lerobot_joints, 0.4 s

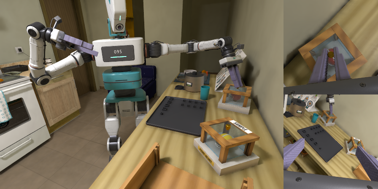R joints 62 45 -17 114 -59 83 -40, 372 -87 371, 0 92 -39, 94 14 33, 128. L joints 97 115 -86 99 -96 71 9, 331 684 132, 44 21 -87, 42 -91 0, 15. Torso joints 374. Base. Camera 1119 136 446, -92 0 -39, 2 100 -6
{"right_j1.pos": 61.9, "right_j2.pos": 44.8, "right_j3.pos": -17.2, "right_j4.pos": 113.8, "right_j5.pos": -59.0, "right_j6.pos": 83.3, "right_j7.pos": -40.0, "right_grip.pos": 100, "left_j1.pos": 96.6, "left_j2.pos": 114.8, "left_j3.pos": -86.2, "left_j4.pos": 99.1, "left_j5.pos": -96.0, "left_j6.pos": 71.2, "left_j7.pos": 9.3, "left_grip.pos": 12, "t1.pos": 373.5, "forward.pos": 0.0, "left.pos": 0.0, "turn_left.pos": 0.0}

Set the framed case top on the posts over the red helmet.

{"right_j1.pos": 61.9, "right_j2.pos": 44.9, "right_j3.pos": -17.2, "right_j4.pos": 113.8, "right_j5.pos": -59.0, "right_j6.pos": 83.3, "right_j7.pos": -40.0, "right_grip.pos": 100, "left_j1.pos": 96.5, "left_j2.pos": 114.8, "left_j3.pos": -86.4, "left_j4.pos": 99.2, "left_j5.pos": -96.0, "left_j6.pos": 71.1, "left_j7.pos": 9.4, "left_grip.pos": 22, "t1.pos": 373.5, "forward.pos": -0.2, "left.pos": 0.0, "turn_left.pos": 0.0}
